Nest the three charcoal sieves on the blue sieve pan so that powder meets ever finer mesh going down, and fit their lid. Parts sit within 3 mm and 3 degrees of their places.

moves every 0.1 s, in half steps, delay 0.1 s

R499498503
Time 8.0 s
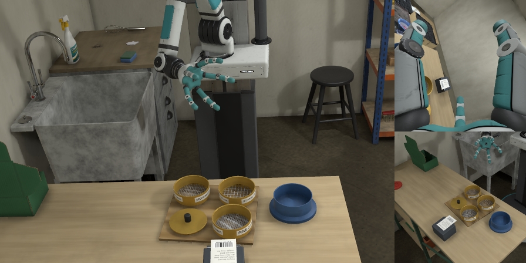C530 R491684633565507424425489434158t500410647i585472647m553573647r447573647l415472647e481596730

R507506501501494506500t500504500i496501500m498497500r502497500l504501500
R519520498500486515500t500505500i495502500m497496500r503496500l505502500
R531536495501476526500
R541552494502464537500t500503500i496501500m498497500r502497500l504501500
R542562496500456547500t500503500m498497500r502497500
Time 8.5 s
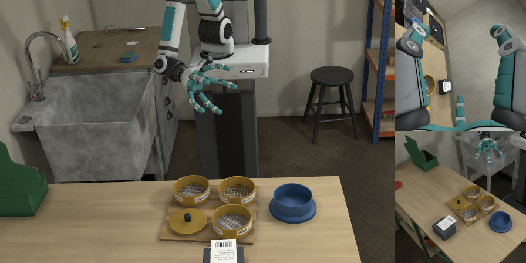C530 R495688632571515432434481427154t500415647i581474647m550569647r450569647l419474647e480597727

R538570496498454552500t500503501i494502502m496495502r504495502l506502502
R529570495494452554500t500512502i481506503m488484503r512484503l519506503
R517568494492450554500t500500499i500500499m500500499r500500499l500500499
R507554490490452553500t500504501i494502501m496495501r503495501l506502501
R500534485485452553500t500494498i510497497m506508497r494508497l490497497
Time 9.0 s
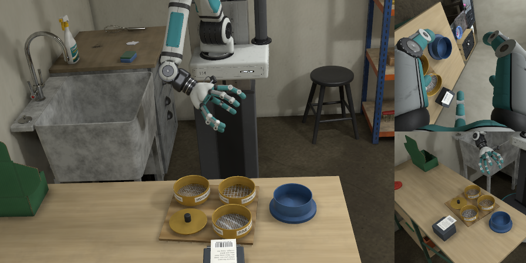C530 R505710631578554468493457410134t500422648i570477649m543560649r457560649l430477649e481601717

R492520477482452552500t500497499i507498498
R486516469482452550500r496506498l493498498
R484516461480452551500m502503499
R481516454479452550500
R481518445476450549500
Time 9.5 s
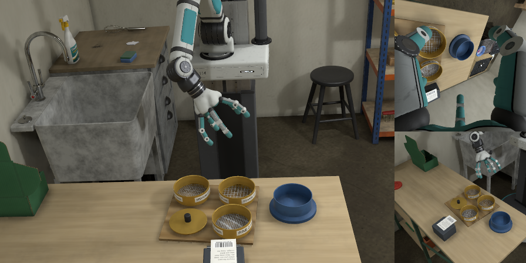C530 R502717624557581486549453427147t500418647i577475647m547566646r452566647l423475647e486603711

R482518438474450548500
R485518430473452546500
R489518424472452544500
R494518417472450544500
R502518413472448544500
